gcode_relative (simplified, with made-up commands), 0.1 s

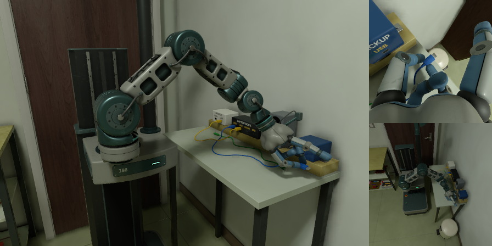R 409 500 54, 48 40 -78, 21 -91 -34, 9, tips 0 -31 160, 118 0 143, 0 -3 149, 24 0 98. Base. Camera 893 -165 421, -85 44 -28, 46 89 -1

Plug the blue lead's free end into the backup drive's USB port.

G91 G1 X-1.4 Y1.5 Z2.5 A-0.2 B-0.1 C4.0 S0.0
